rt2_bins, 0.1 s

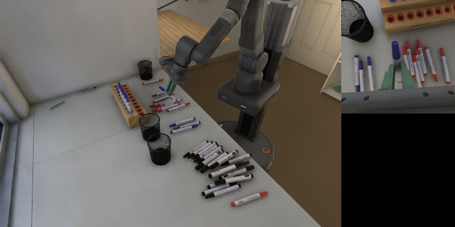R 548 -150 954, 30 -23 -93, -42 -90 9, 12. Base. Camera 1084 435 1503, -51 -56 -65, -71 70 -4

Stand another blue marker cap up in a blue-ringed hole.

0 134 115 132 122 115 129 255 128 128 128
